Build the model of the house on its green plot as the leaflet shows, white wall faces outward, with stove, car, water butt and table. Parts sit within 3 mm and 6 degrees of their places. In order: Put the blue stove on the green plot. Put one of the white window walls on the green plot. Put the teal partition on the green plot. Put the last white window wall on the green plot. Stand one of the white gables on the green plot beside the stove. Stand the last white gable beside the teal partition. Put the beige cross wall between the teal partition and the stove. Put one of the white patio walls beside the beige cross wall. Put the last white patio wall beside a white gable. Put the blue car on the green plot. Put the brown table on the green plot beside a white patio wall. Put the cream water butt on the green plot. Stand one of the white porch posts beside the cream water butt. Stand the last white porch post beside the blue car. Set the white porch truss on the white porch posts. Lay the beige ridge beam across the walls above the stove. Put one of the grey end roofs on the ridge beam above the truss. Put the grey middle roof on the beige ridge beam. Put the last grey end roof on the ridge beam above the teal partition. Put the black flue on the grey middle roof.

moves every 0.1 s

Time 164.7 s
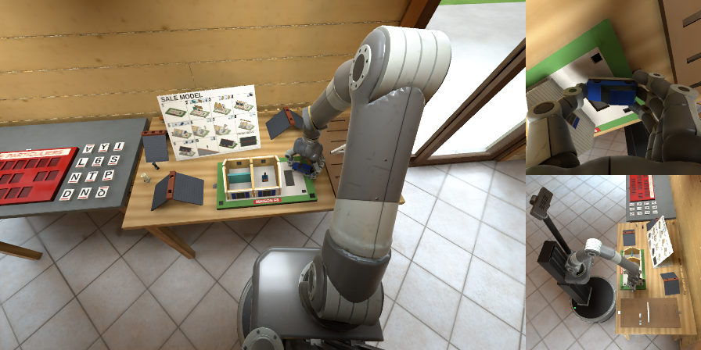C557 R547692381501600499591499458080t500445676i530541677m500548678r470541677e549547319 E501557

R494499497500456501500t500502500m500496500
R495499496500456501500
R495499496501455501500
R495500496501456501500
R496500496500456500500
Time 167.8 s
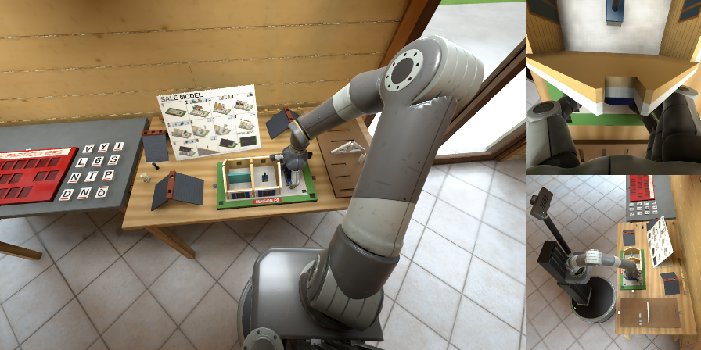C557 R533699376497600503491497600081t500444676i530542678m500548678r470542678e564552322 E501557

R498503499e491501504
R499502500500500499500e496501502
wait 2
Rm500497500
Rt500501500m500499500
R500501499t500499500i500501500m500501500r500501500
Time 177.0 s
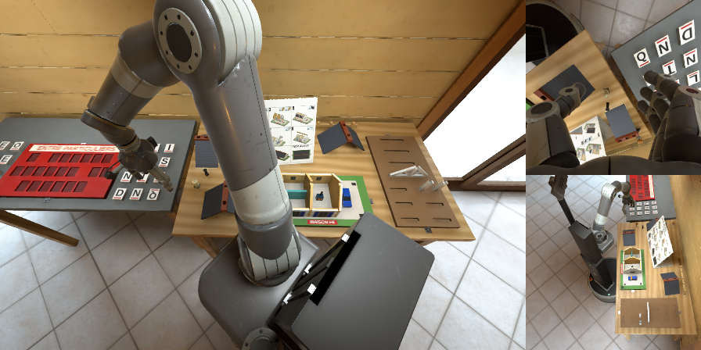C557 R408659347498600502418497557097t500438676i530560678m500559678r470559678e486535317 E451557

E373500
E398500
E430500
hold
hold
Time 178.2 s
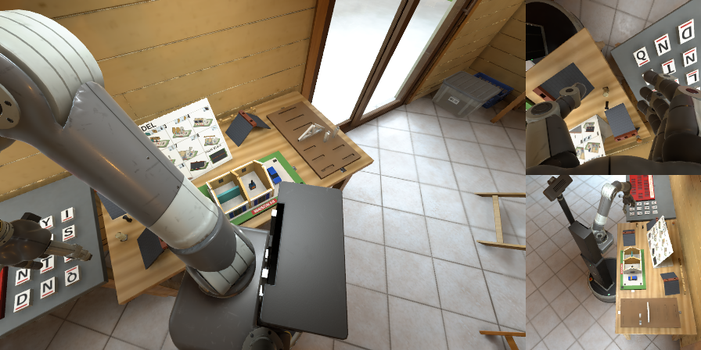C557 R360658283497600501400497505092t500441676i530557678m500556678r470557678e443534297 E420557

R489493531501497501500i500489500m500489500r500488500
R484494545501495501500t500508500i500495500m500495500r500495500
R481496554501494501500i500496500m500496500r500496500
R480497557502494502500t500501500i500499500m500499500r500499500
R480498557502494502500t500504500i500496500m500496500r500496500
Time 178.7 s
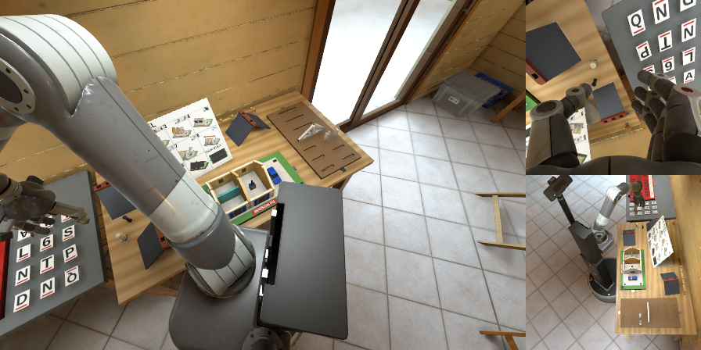C557 R351656307495600502400495495074t500450676i530548678m500548678r470547678e441538305 E420557

R480499557502494502500t500502500i500499500m500499500r500499500e491516526
R480500558502494502500t500506500i500497500m500497500r500497500e491518527
R479500557502494502500t500499500i500499500m500500499r500501500e490518525
R480500556503494501500t500499500e488520523
R480501557503494501500m500501500r500501500
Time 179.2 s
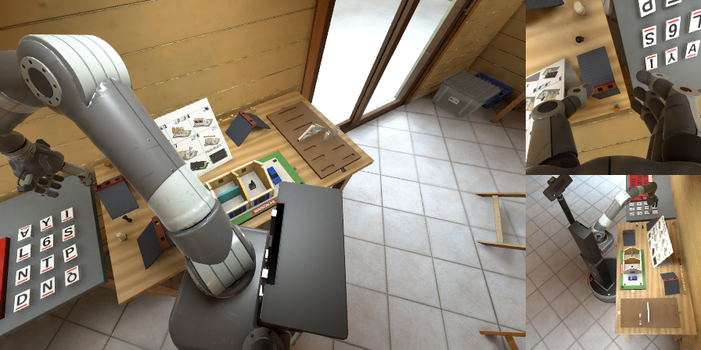C557 R339655343493600505402494482070t500452676i530546678m500546678r470546678e435549320 E420557

R480503557503494502500
R480504557503494502500
R480508556502494502500
R479514555502494502500
R481521554503495502500
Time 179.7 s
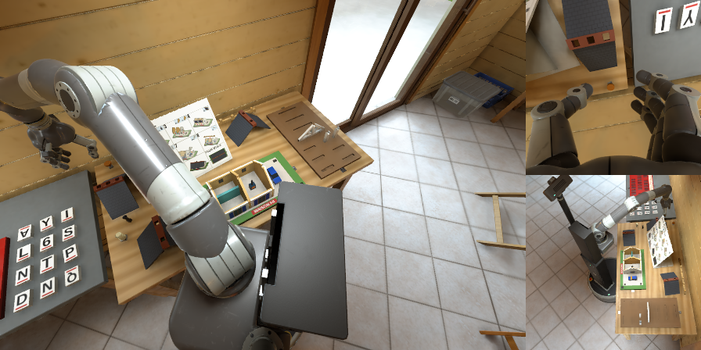C557 R328660374490599507405492470071t500452676i530546678m500547678r470546678e425566332 E420557

R482527549503495502500
R484536543503495502500
R486545536502496501500
R490551524502498501500
R494550513502499502500e493534510
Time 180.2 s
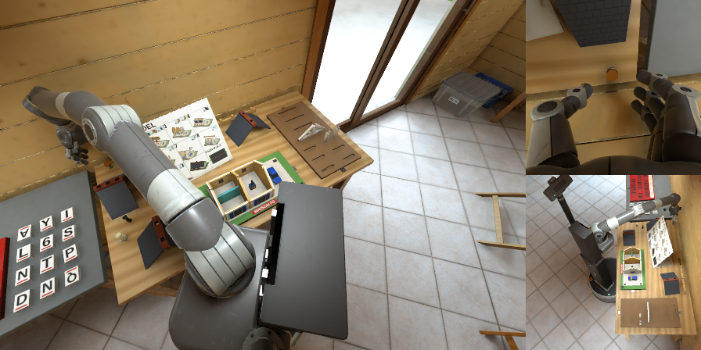C557 R321684394488599509407492463071t500452676i530546678m500547678r470546678e414593339 E420557

R497538506
R499525502
R499514499
R499507498
R499503499
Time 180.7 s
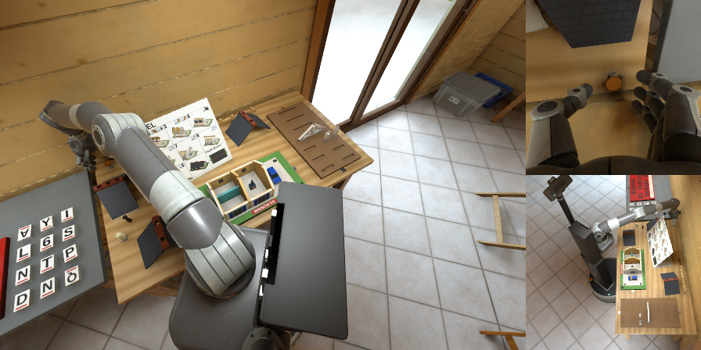C557 R321694395487599510407491463071t500452676i530546678m500547678r470546678e413601341 E420557

hold
hold
hold
R500505500t500504500i500496500m500496500r500496500
R499511500t500512500i500488500m500488500r500488500
R499513500i500488500m500488500r500488500
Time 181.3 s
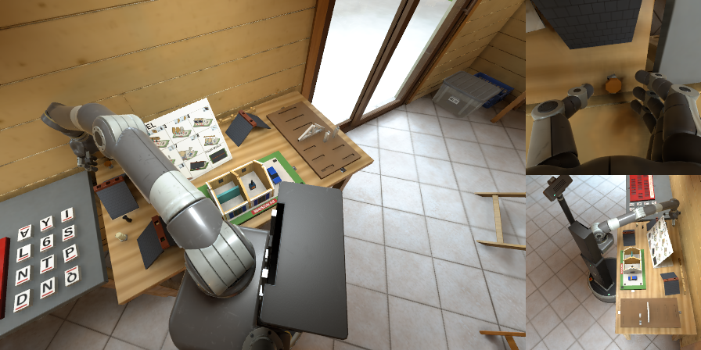C557 R320697395487599510407491463064t500455676i530542678m500543678r470543678e412602341 E420557

R499511500t500512500i500487500m500488500r500488500
R500507501t500512500i500487500m500488500r500487500
R500504500t500512500i500487500m500488500r500487500
R500502500t500502500i500498500m500499500r500499500
Rt500505499i500497499m500497499r500498499
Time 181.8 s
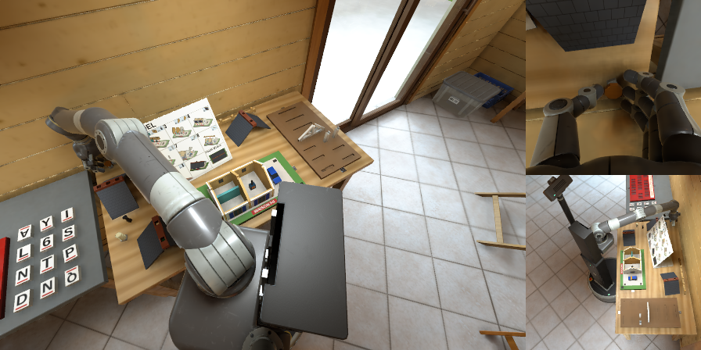C557 R320701395487599510407491463032t500471676i530525679m500526678r470525678e412605341 E420557

Rt500502500m500499500r500499500
Rt500504499i500496499m500496499r500496499
Rt500506498i500495499m500496499r500495499
Rt500507498i500495499m500495499r500495499
hold
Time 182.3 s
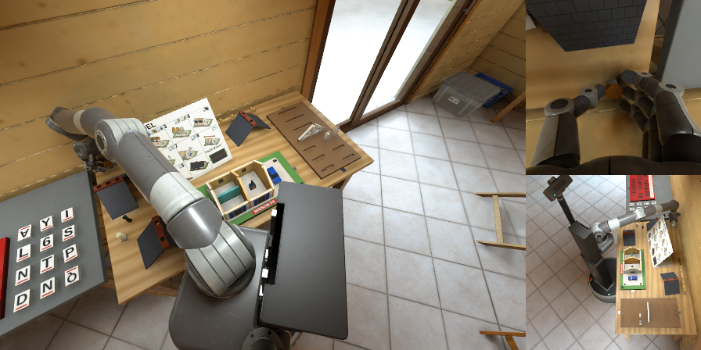C557 R320701395487599510407491463028t500474675i530521677m500526678r470522677e412605341 E420557

Rm500495499
Rt500505499m500493499
Ri500499500m500493498r500499500
hold
Ri500499500m500492498r500499500
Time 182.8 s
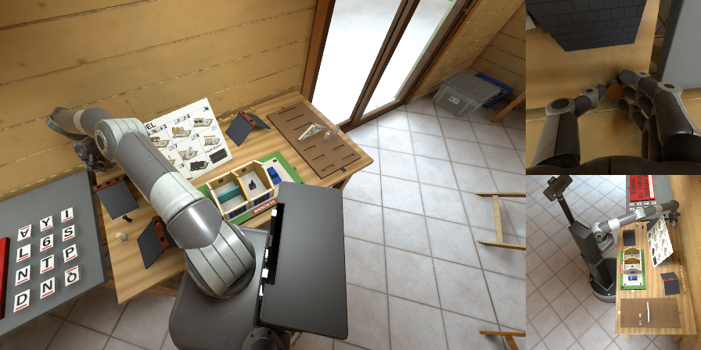C557 R320701395487599510407491463027t500475675i530519677m500526678r470520677e412605341 E420557

Rt500505499i500499500r500499500
hold
hold
R500491500
R501481500
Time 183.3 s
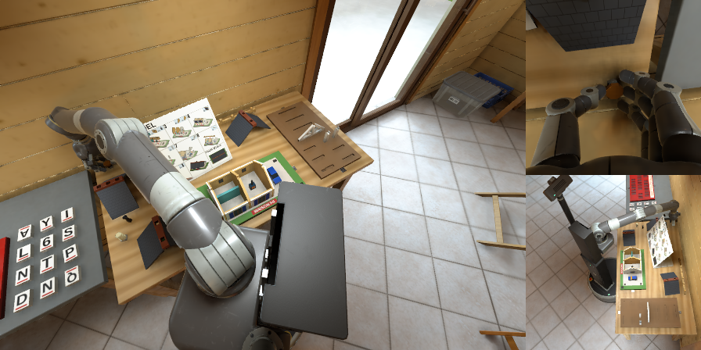C557 R320700395487599510407491463027t500475675i530518677m500526678r470519677e412604341 E420557

R502465499
R502451498
R504443496
R506441494
R509441491500501499500e513465494
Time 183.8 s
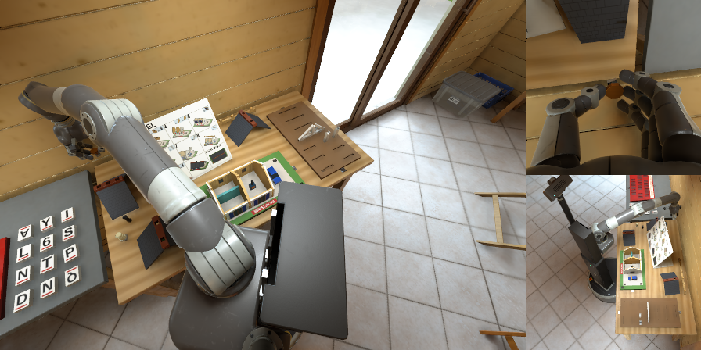C557 R322673394486599510407491463027t500475675i530518677m500526678r470519677e416587339 E420557

R513442488
R518444484499502499500
R523447480499502500500
R528453475499503500500
R534460470499503499500
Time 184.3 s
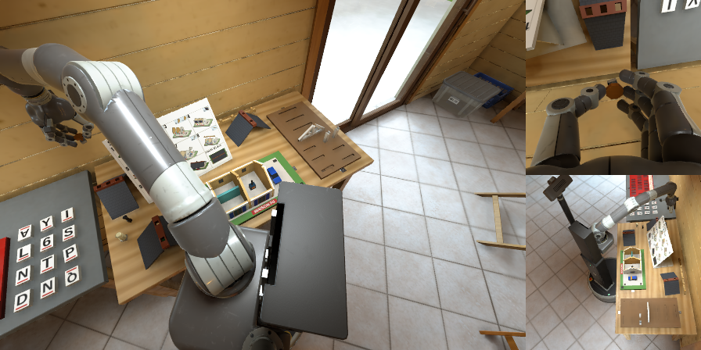C557 R333643384486598511406490467027t500475675i530518677m500526678r470519677e430562333 E420557

R538470465499503499500
R542479462499504499500
R545488460499505499500e540463472
R545495459499504499500
R546500459499504499500
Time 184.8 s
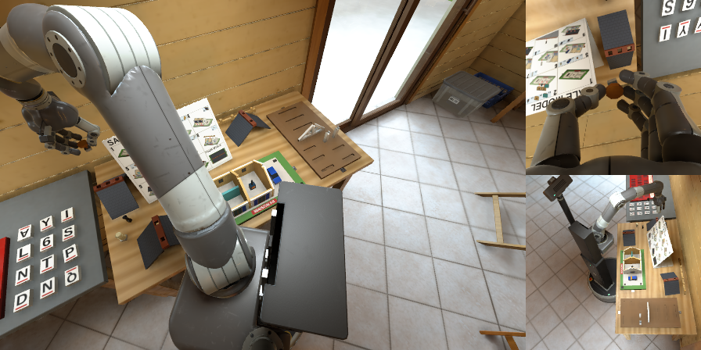C557 R356633363487598512404490474027t500475675i530518677m500526678r470519677e452539316 E420557

R546502459499504499500
R545506459499504499500
R544511460499504499500
R542519462499504499500
R540527464499504499500
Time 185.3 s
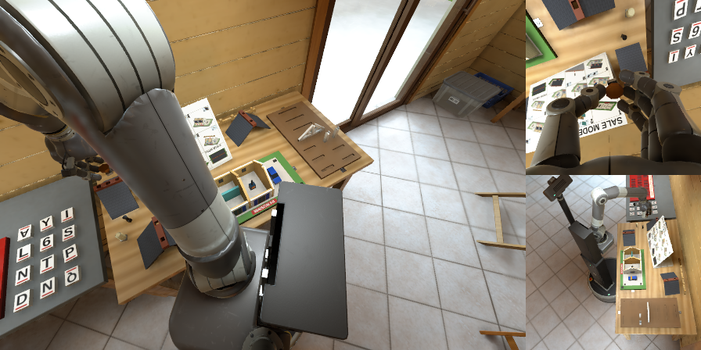C557 R381638341488598513402490481027t500475675i530518677m500526678r470519677e467527290 E420557

R534537470499503499500
R527545477499503499500
R518551486
R510550492
R504538496
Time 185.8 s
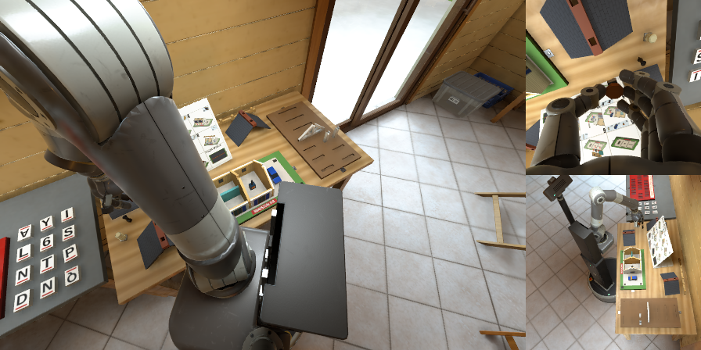C557 R394663329489599512401491486027t500475675i530518677m500526678r470519677e466527290 E420557

R500523498e492505522
R499510499
R500502500
hold
hold
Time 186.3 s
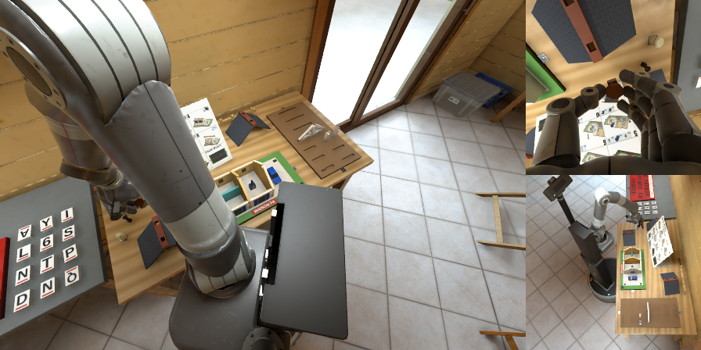C557 R394669329489599512401491486027t500475675i530518677m500526678r470519677e464528296 E420557

hold
B494500500
B482500500
B470500500
B459500500
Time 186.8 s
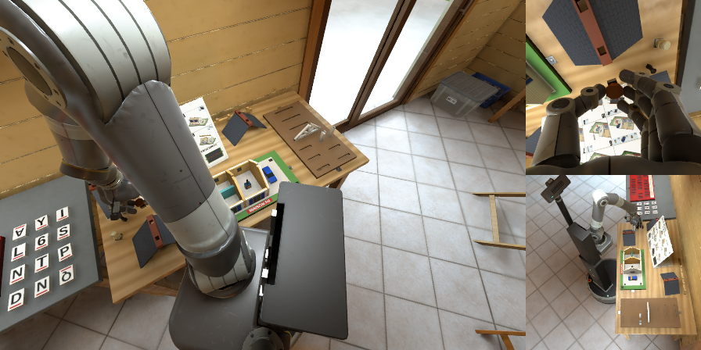C557 R394669329490599512401492486027t500475675i530518677m500526678r470519677e464528296 E420557

B451500500
B444500501
B440500501
B438500500
B439500500
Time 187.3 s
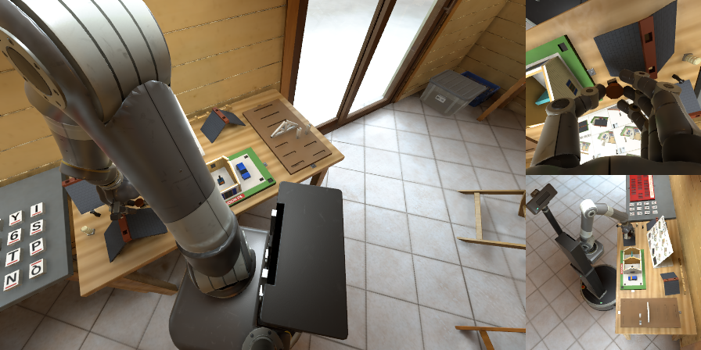C557 R394669329489599512401491486027t500475675i530518677m500526678r470519677e464528296 E420557

B442500500
B448500500
B457500500
B467500500
B478500499
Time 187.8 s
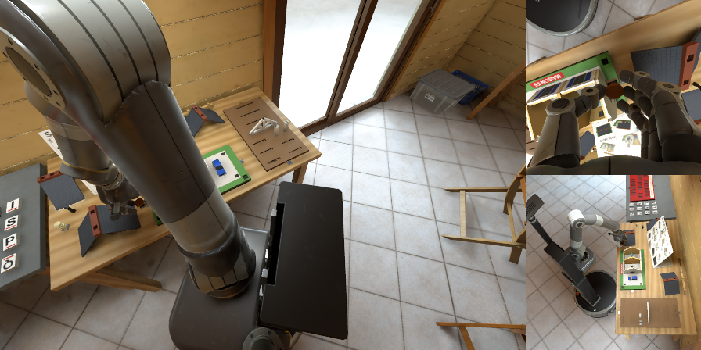C557 R394669329489599512401491486027t500475675i530518677m500526678r470519677e464528296 E420557

hold
hold
hold
hold
hold
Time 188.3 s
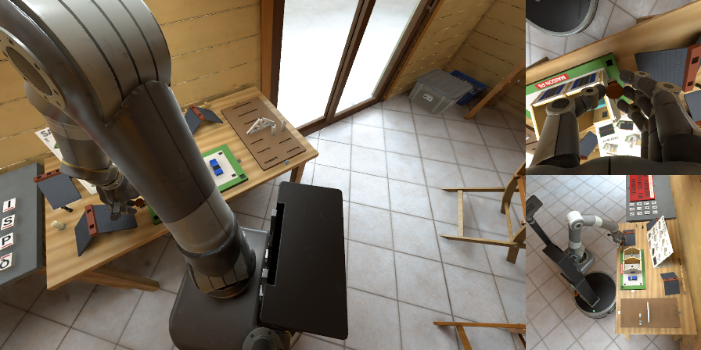C557 R394669329489599512401491486027t500475675i530518677m500526678r470519677e464528296 E420557

hold
hold
hold
R500506500
R500514500
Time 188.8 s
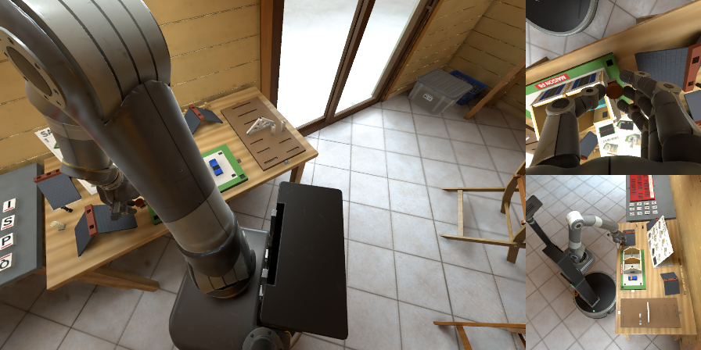C557 R394670329489599512401491486027t500475675i530518677m500526678r470519677e463529297 E420557

R500526500
R501536500
R500539500
R500536499
R500526499
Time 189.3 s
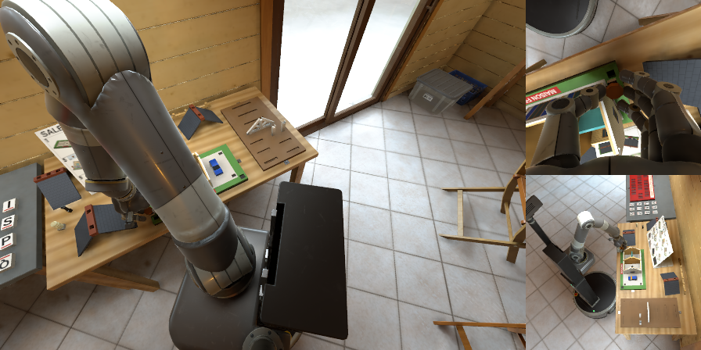C557 R394689329490599512401492486027t500475675i530518677m500526678r470519677e451536309 E420557

R500516500
R501508500
R500504500t500504499m500491497
R500502500
hold
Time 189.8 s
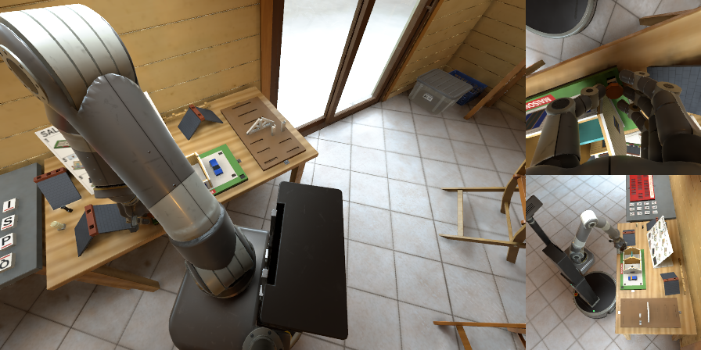C557 R394694329489599512401491486027t500475676i530518677m500526678r470519677e445538310 E420557

hold
hold
R500502501500501500500
R500505501500502500500
R500506500
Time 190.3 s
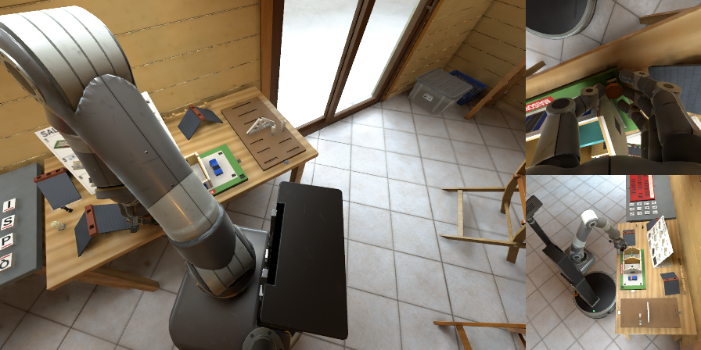C557 R394696329490599512401491487027t500475676i530518677m500525678r470519677e444539310 E420557

R500507500
R500507500
R500506500
R500503500
hold
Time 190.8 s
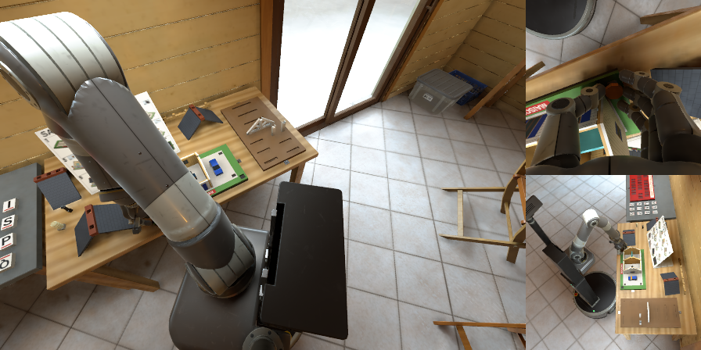C557 R394698329490599512401491487027t500475676i530518677m500525678r470519677e441540310 E420557

hold
Rt500502499m500496499
R500499500t500499500m500499500
Rt500499500i500502500m500502500r500502500
R500498500t500498500i500503500m500503500r500503500
R500493500t500496500i500505500m500504500r500505500
R500487500t500492500i500511501m500507500r500510501
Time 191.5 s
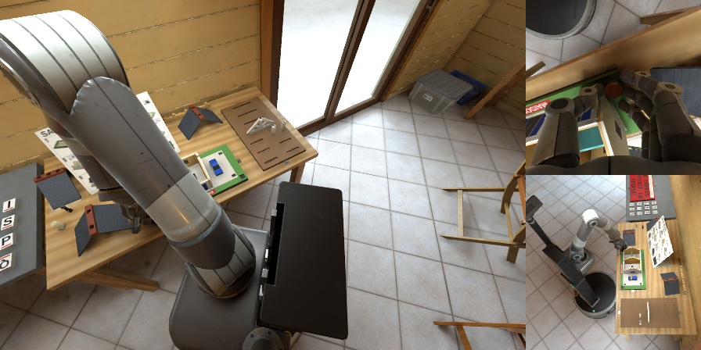C557 R394697329490599513401491487033t500472676i530520677m500528678r470521677e443539310 E420557

R500484500i500511501m500505500r500510501
R501486500499500500500m500502500r500508501
R500492500t500498500
Ri500502500
hold
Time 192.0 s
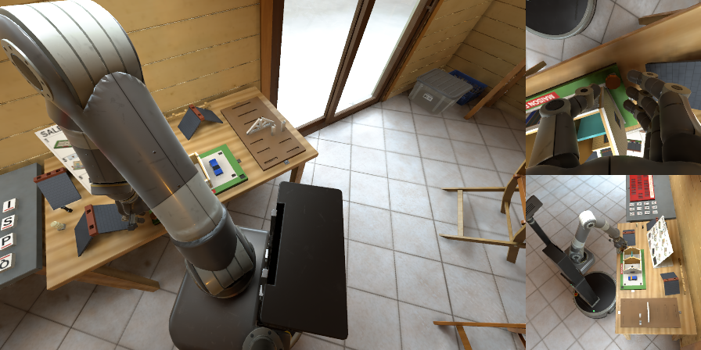C557 R394691329489599512401491487043t500466676i530531678m500532678r470531678e448537309 E420557

Rr500501500
R500498500t500496500i500505500m500504500r500505500
R499492500t500491500i500510500m500509500r500510500
R494485500
R481478499500499500500
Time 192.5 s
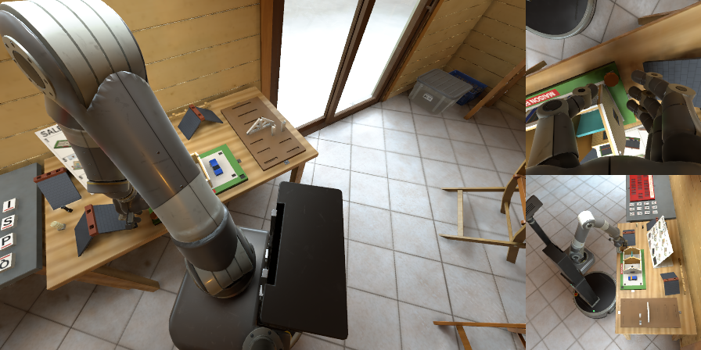C557 R393687329489599512401491487056t500460676i530539678m500539678r470539678e451535308 E420557

R467474497499498500500e505500504
R454478496498498499500e494507511
R447485496497497499500
R443492494497497500500
R443495494497497500500
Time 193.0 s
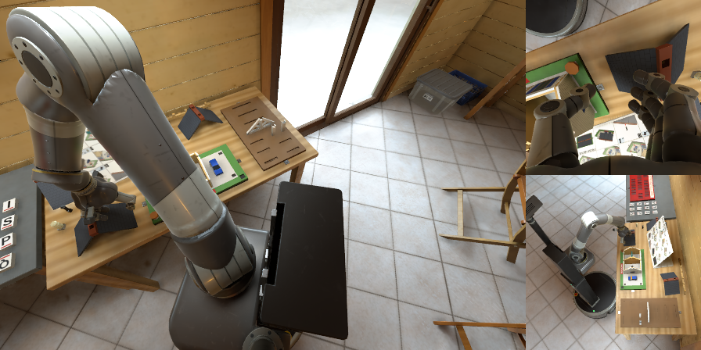C557 R368677327490599508402491483061t500457676i530541678m500541678r470541678e445540313 E420557

R443497495498497500500
R442499495498497501500
R442500495498497501500
R443500495498497501500
R443500495498497501500e465533507
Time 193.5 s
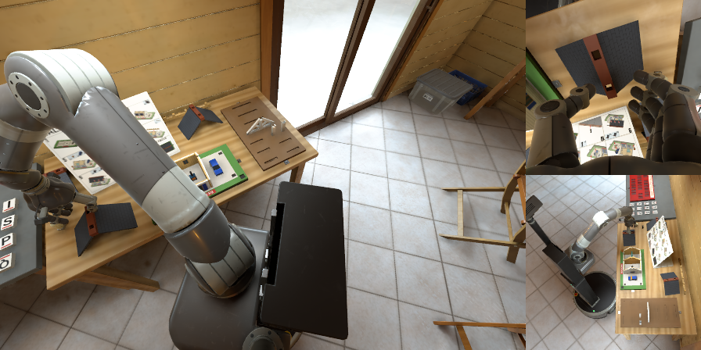C557 R335676324490600502403491478061t500457676i530541678m500541678r470541678e425555319 E420557

R443500495498497501500
R443502495498497501500
R445506495498497501500
R455518496498498501500
R467528497
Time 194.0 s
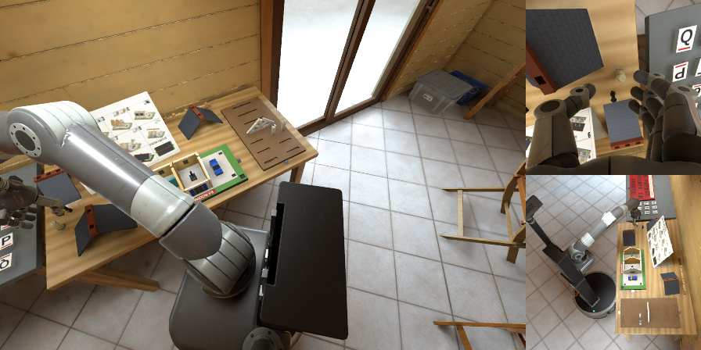C557 R308679321491600498404491473061t500457676i530541678m500541678r470541678e405577318 E420557

R481527499500499502500
R493520500
R499512501
R500506501
R500503500
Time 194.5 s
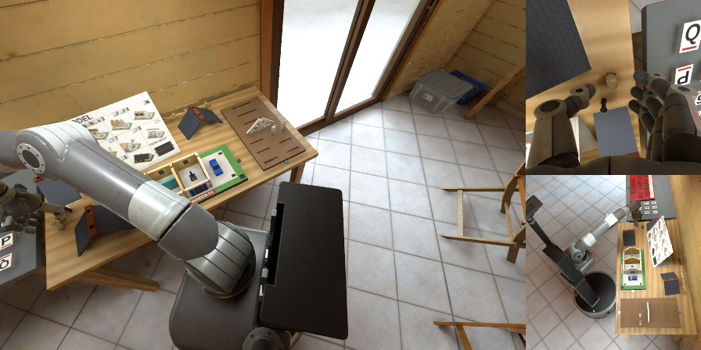C557 R300690321490599497404489472061t500457676i530541678m500541678r470541678e399586317 E420557

hold
R501499500500500500500
hold
R500501500t500504500i500496500m500496500r500496500
R500508500t500512500i500488500m500488500r500488500
